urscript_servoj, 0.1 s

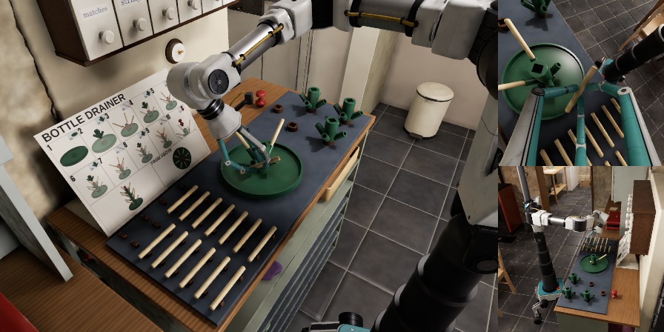R joints 88 33 -101 96 108 -102 -35, 460 -180 136, -49 -19 -85, -18 98 -12, 19, tips 0 -12 200, 15 8 199, -15 9 200. Torso joints 491. Camera 333 480 723, 17 -73 -66, -97 -23 0
servoj([1.5378, 0.5771, -1.7621, 1.6761, 1.8817, -1.7820, -0.6056])
rq_move(228)
set_thumb([0.000, -0.012, 0.200])
set_index([0.015, 0.008, 0.199])
set_middle([-0.015, 0.009, 0.200])
set_torso([0.491])

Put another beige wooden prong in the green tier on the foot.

servoj([1.5307, 0.7317, -1.7682, 1.7013, 2.0534, -1.8100, -0.4608])
rq_move(249)
set_thumb([0.000, -0.007, 0.198])
set_index([0.013, 0.004, 0.198])
set_middle([-0.015, 0.006, 0.200])
